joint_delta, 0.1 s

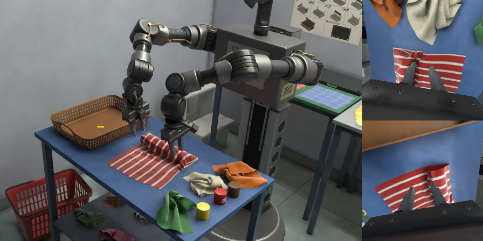R joints 104 14 -122 74 -71 29 59, 581 -191 101, -17 0 -99, -99 0 17, 40. L joints 105 -9 -130 62 -61 41 -107, 573 23 102, -18 0 -98, 98 -1 -18, 34. Torso joints 703. Base. Camera 1591 918 947, -67 -58 -47, -68 73 7

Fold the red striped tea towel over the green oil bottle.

R510541543633520395594500 L526579544623498414531500 B500500500
